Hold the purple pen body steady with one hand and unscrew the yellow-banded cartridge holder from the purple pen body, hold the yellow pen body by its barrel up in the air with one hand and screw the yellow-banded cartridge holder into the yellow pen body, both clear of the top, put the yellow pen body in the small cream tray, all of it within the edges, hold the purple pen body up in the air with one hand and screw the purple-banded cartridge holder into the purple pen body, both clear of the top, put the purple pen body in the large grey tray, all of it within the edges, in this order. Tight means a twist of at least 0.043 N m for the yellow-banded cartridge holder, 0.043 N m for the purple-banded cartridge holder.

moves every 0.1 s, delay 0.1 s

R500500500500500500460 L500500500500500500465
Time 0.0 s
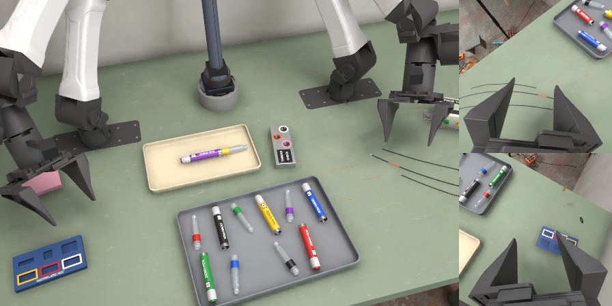C551 R432651340536578449435481426075 L586652381498571430421542545075

R508501503499492504500 L492500499498508495500
R522502507497479510500 L480499498495520486500
R531503510495469514500 L472499497493528480500
R533501511494465515500 L470499498492531478500
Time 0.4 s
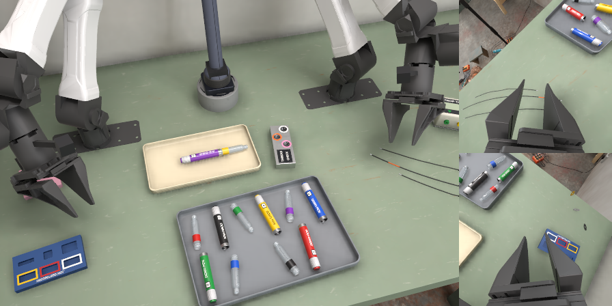C551 R435652341538579452446477419035 L583652381496570429430548552040

R531501513493465514500 L472500499491530479500
R530501516492465514500 L474501500491530479500
R528501519492464513500 L475501501490530478500
R525500519492464513500 L477501502489529478500
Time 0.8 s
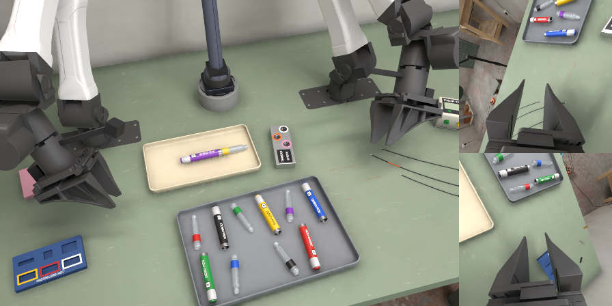C551 R450653348543583465500461408035 L571652380485565425477571566040

R523501519491464512500 L478501502488529478500
R521501519490464511500 L478502503488529478500
R519502521490464511500 L479502503487529478500
R517503521490464511500 L480502503486529478500
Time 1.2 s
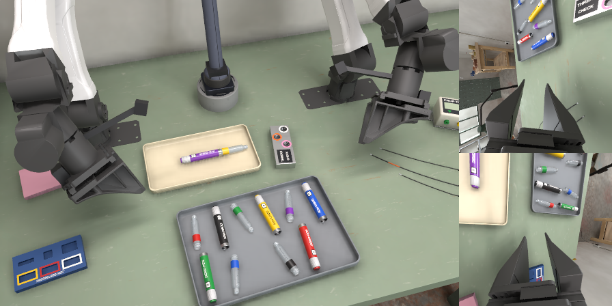C551 R459653355545586476549453426035 L563652381474560424524580555040

R516503521490464510500 L482502502485529479500
R515502520490464509500 L483503502485528479500
R513502519490464509500 L484503502484527479500
R512502518490464509500 L485503502484527479500
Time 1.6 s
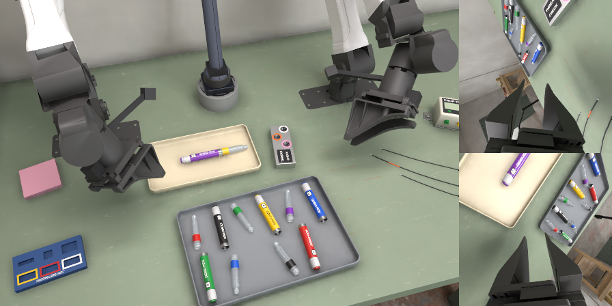C551 R465655363544588485579453460035 L558652382464555424558576528040

R511502519490463508500 L486501502482527480500
R509501519490463507500 L486500501481527480500
R508501518490464506500 L486499500481527480500
R508500517489463506500 L486499500480527480500
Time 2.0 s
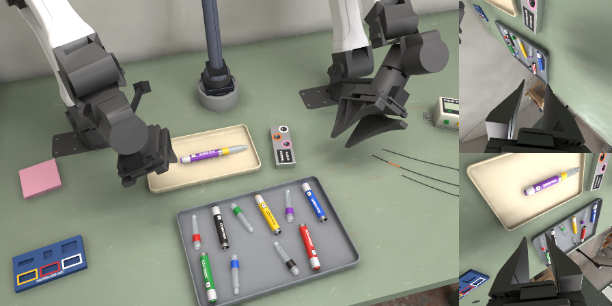C551 R470656370541591493591459509035 L553653382453550427580559488040

R508500516489463506500 L487498500479526481500
R508500515489463506500 L488496499477525482500
R509500514490463505500 L488495500476525482500
R509500514490462505500 L487494500476525483500
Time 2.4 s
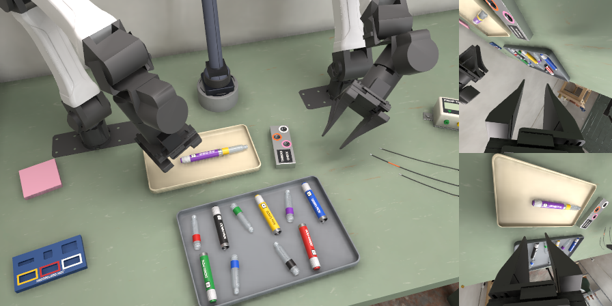C551 R474656378536593500573472562035 L548652382440544433580523444040

R509499514490462504500 L486494502477525484500
R509499515490463504500 L485496504478525484500
R510499515490463503500 L484496506477524485500
R510500515490462503500 L484494506476524486500
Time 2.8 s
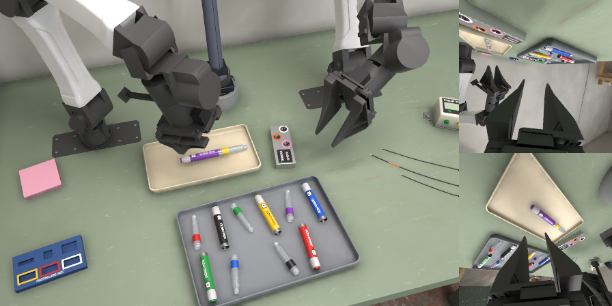C551 R477657384531595505534485593035 L543650382429539441558485420040

R511500514490463503500 L484493507476523487500
R512501514490464503500 L483492507475523487500
R510508512492470502500 L481490508474523488500
R507518508495481501500 L481489509474523489500
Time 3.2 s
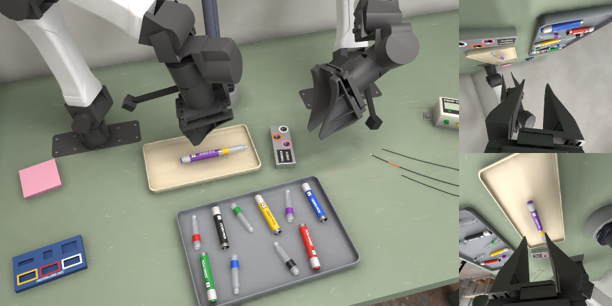C551 R482657390525597506486497599035 L538645383420534450528448419040

R504520504497490500500 L480490511473523489500
R500515502 L479489513472522490500
R499508500 L478486513471522492500
L479484512470521493500
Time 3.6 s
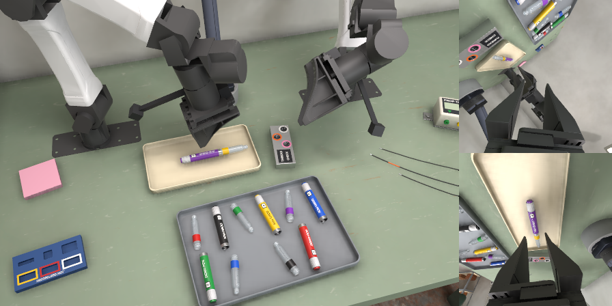C551 R483662391525597506475500597035 L530639386412529462497418443040

L479482513468521493500
L478481517468521494500
L483486516476517496500
L491494510488509499500
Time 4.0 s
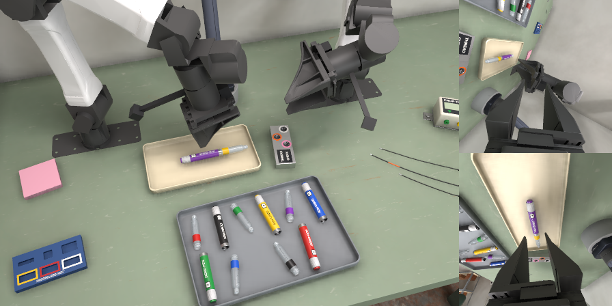C551 R483662391525597506475500597035 L523632390406524475479403484040

L497499505496504500500
hold
hold
hold
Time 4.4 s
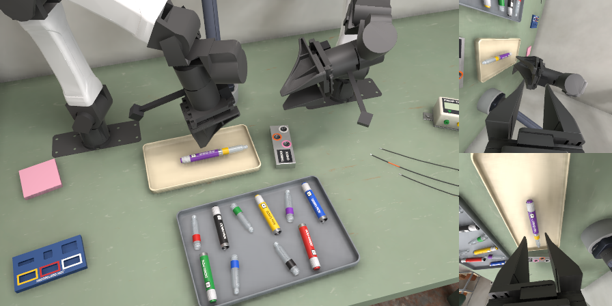C551 R483662391525597506475500597035 L522631391405523477478403492040

R497515498502503502500
R496525498504506502500
R496527498504506501500
R499522498
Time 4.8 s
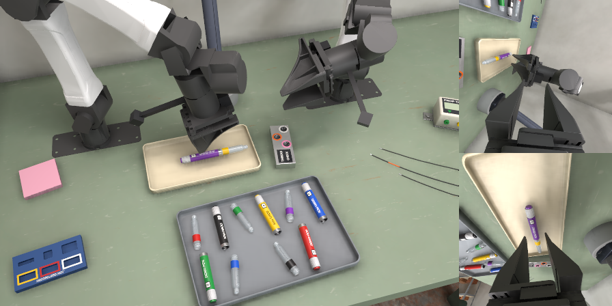C551 R482667391524597508479497598035 L522631391405523477478403492040

R500517500
R500515502
R500513502
R501511501
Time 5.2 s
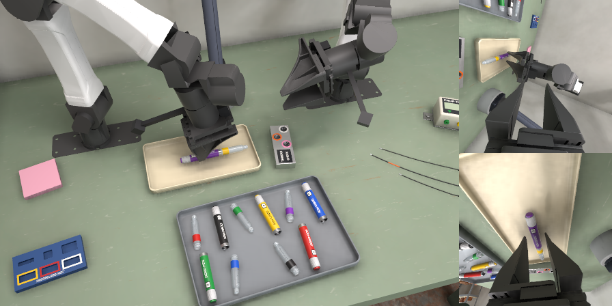C551 R483672391525596508480497598035 L522631391405523477478403492040

R500510501501500501500
R500508502
R499507502
hold
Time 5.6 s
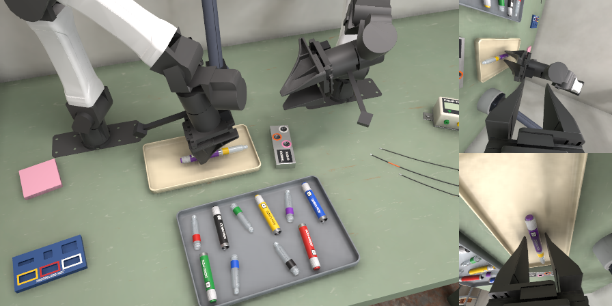C551 R483675391525597508480497598035 L522631391405523477478403492040

hold
hold
R500504501501500501465
hold
R500503502
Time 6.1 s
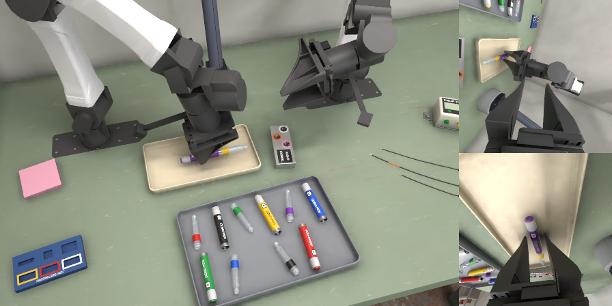C551 R483675391524597509480496598021 L522631391405523477478403492040

hold
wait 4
R500482500501500499500 L494502497495501499500
R500463497500499498500 L490503492490501498500
R505447489495496492500 L492502493491500498500
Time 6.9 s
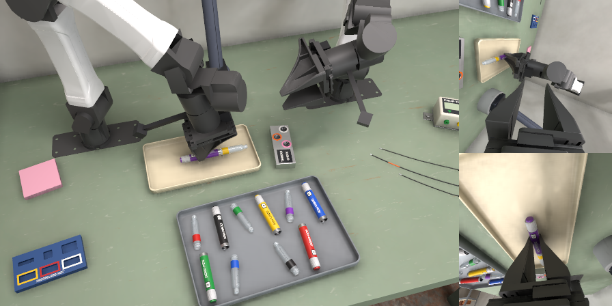C551 R482674391523597509481496598014 L521631391405523477477403494040

R509444479488494486500
R512449470482492481500 L499503499
R514455465478491479500
R516456465476491479500
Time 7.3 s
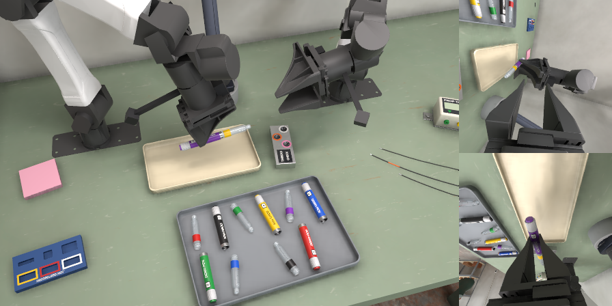C551 R484658386533594501475507597014 L519631389406523475476403502040

R516457470477492481500
R519467485484495487500
R521479498492498493500
R517487502
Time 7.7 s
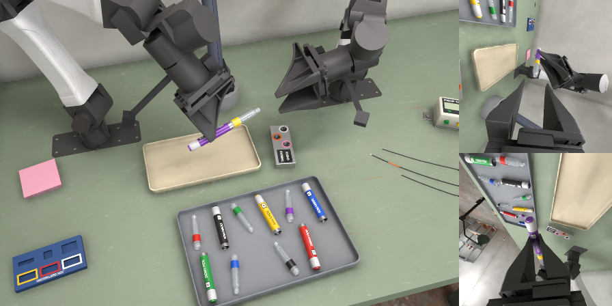C551 R490642374557580481470541586014 L519631389406523475476403502040

hold
hold
hold
L493505497508498505500
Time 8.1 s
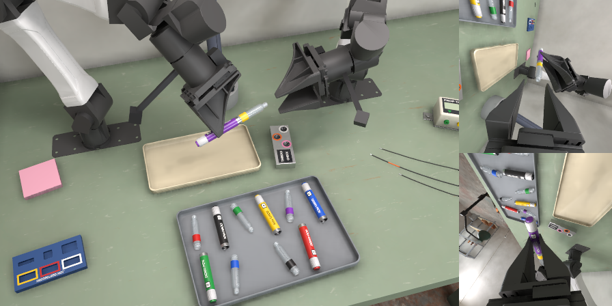C551 R494639375559578479470545584014 L519631389406523476476403502040

L486507494514497510500
R506494498 L479507492516497512500
L477505491514498511500
L477500490508499507500
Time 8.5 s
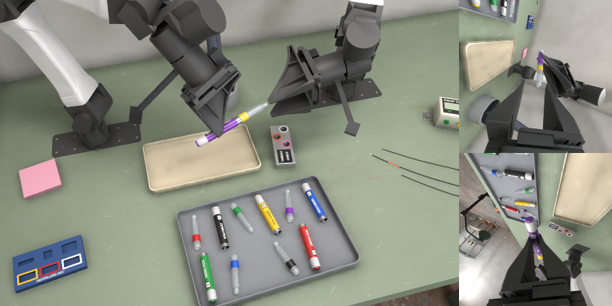C551 R494639375559578479470545584014 L516632388405518476484402490040

L479498489503499504500
L483498491
L487495493
L491494495
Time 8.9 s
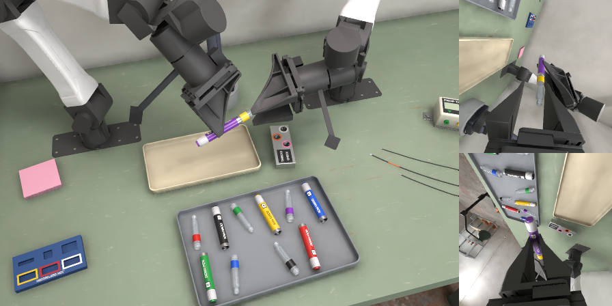C551 R494639375559578479470545584014 L507634384404513476492402480040

hold
hold
hold
L498487498497499503500
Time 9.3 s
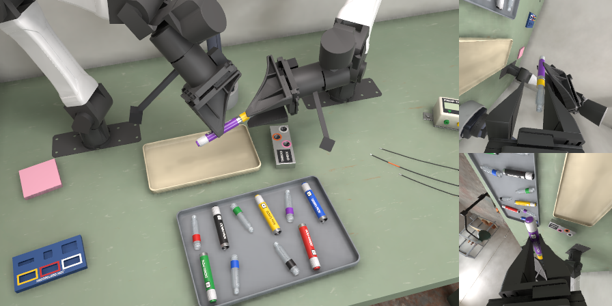C551 R494639375559578479470545584014 L505634384404513476492402480040

L498482499496499504500
L498483499496499504500
L499486499
hold
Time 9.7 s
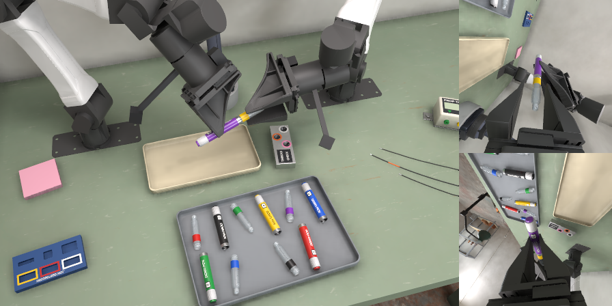C551 R494639375559578479470545584014 L505632384404510475494402482040

hold
L499491499498500502460
hold
hold
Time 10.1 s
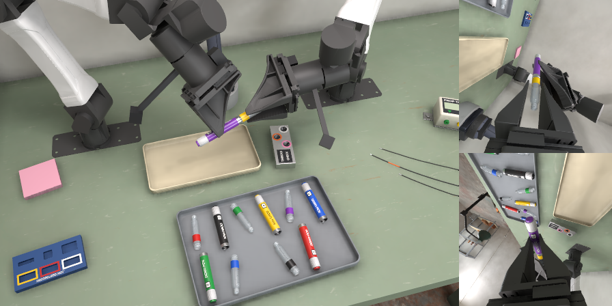C551 R494639375559578479470545584014 L505631384404510475495402482015

hold
R505495499 L499491499501499504500
R504497500499500499500 L499489498519496514500
R502498500500500500500 L500488498538493525500
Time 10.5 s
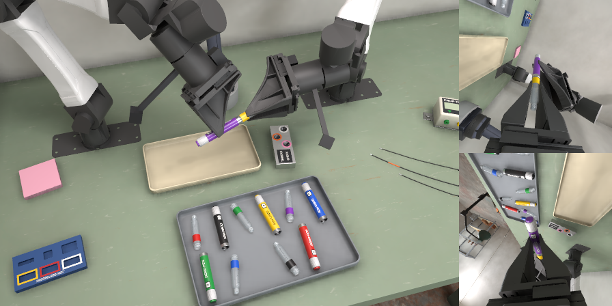C551 R494639375559578479470545584014 L505631384404509475497403478014

R501499501 L500492498550491532500
L499498498552491532500
R500501501 L499502498553490532500
L500505499556490532500
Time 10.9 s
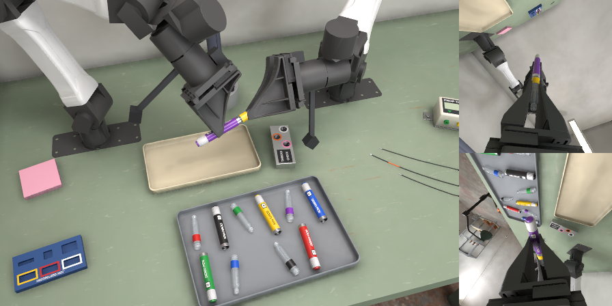C551 R494639374559578478471545584014 L505631383407493464534445424014

L501506499557490531500
L501507498557489530500
L501507498558489530500
L501507497558489530500
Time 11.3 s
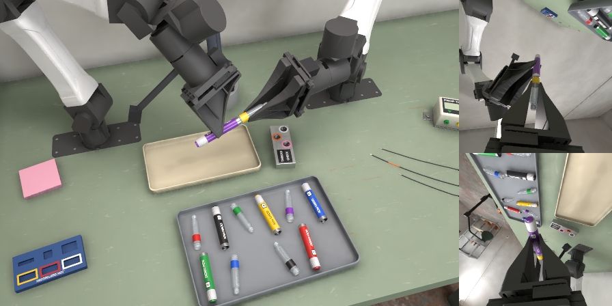C551 R494639374559578478472545585014 L505631383416489447551518416014

L501508498558489530500
L502509498558489529500
L503510499559489529500
L502510500558490529500
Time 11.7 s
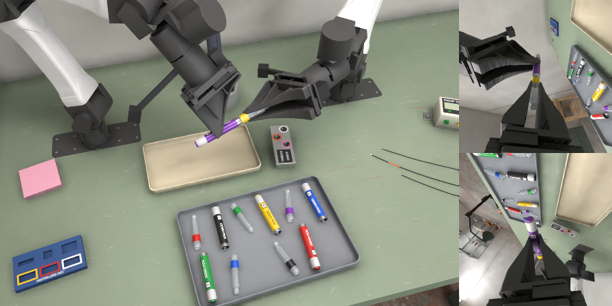C551 R494639374559578477473545585014 L505631382427504432530592473014

L503507499558490530500
L503503498553490528500
L504502498536493518500
L504502498517496507500
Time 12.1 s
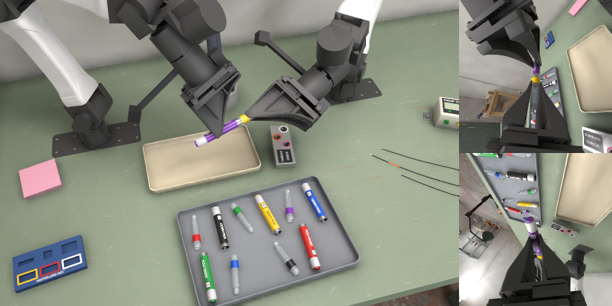C551 R494639374559578477473545585014 L505631382429525434490589544014

hold
hold
L504502498502498499526
hold
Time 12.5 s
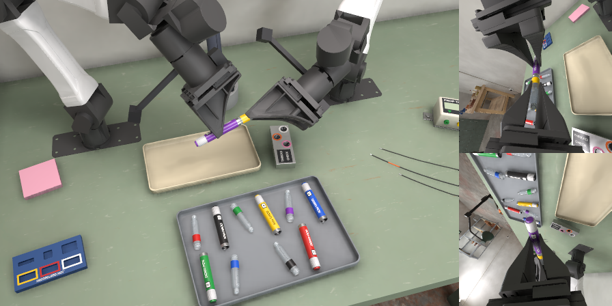C551 R494639374559578477473545585014 L505631382429527435487586550014

hold
L503500497
L503499497497499498500
L503495496479501489500
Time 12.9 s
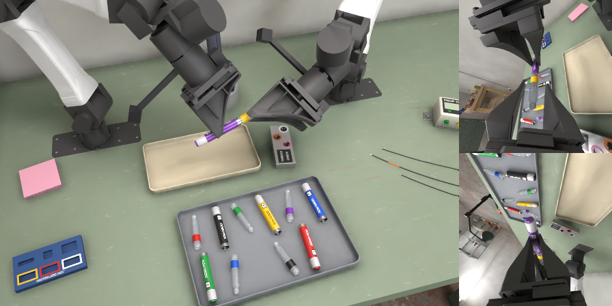C551 R494639374559578477473545585014 L505632382429528435488586550040

L502491497458505478500
L501495499448508472500
L501503502447509469500
L500506502447509469500
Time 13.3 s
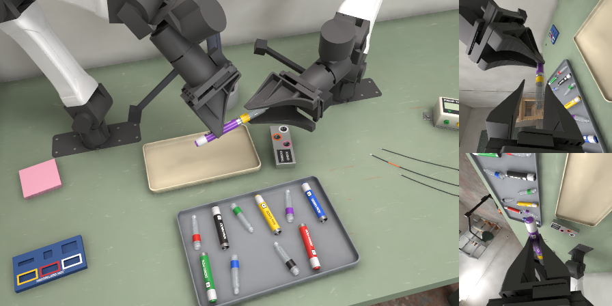C551 R494639374559578478473545585014 L505629382429511431518598497040

L500505501448508470500
L500504502448509469500
L501503502448509469500
L500503503448510469500
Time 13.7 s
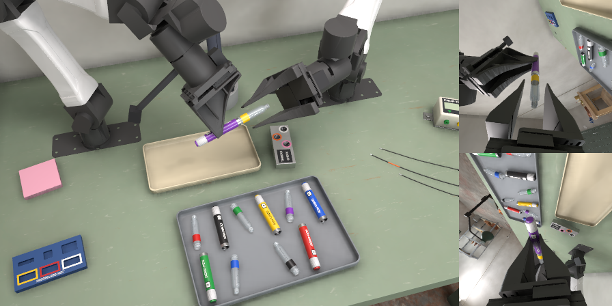C551 R494639374559578478473545585014 L506630382422494437549556433040

L500505502448510469500
L501505502448510469500
L501504501448510469500
L500502501447510468500
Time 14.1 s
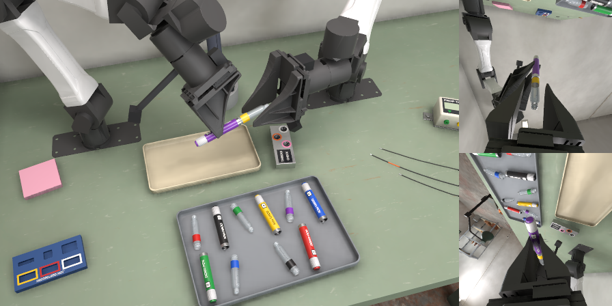C551 R494639374559578478472545585014 L506631383412490453548488413040

L500501501447510469500
L500493501446510470500
L500487500447509473500
L499487500464506483500
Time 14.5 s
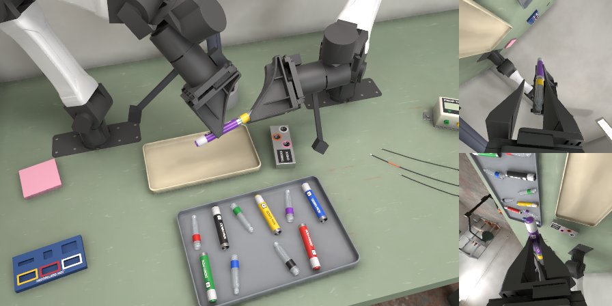C551 R494639374559578478472545585014 L506632383404504471511413453040

L499493501484503493500
L500496501
L500496500499501500500
hold
hold
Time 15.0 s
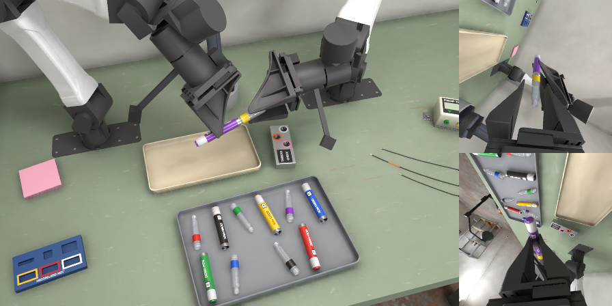C551 R494639374559578478472545585014 L506631383404507473501404473040

L500497500499501500460
hold
hold
hold
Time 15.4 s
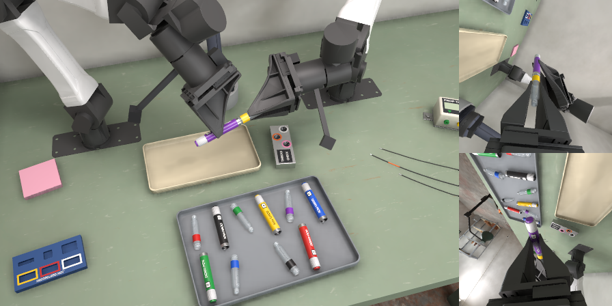C551 R494639374559578478472545585014 L506631383404507473500404474014

L500497499503500502500
R500502502 L500495498521497512500
R498502502500498502500 L501494497541493523500
R497503502 L501497497552491529500
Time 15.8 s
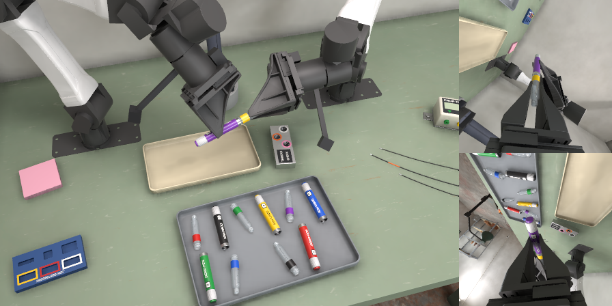C551 R494639374559578478472545585014 L506630383404505472506407463014

R495504502500498503500 L502501497554490530500
R495505502500498504500 L501501497556491531500
R494506502 L501501496556491530500
R494506502500499504500 L500502496558490530500
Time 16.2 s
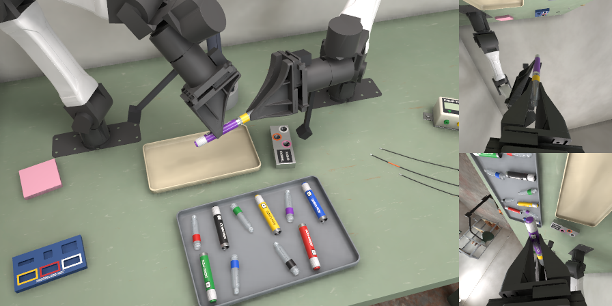C551 R494639374558578477473546585014 L506630382410492458543475413014

L501504496558490529500
L501505496559491529500
L501505496558491529500
L501504497558490528500
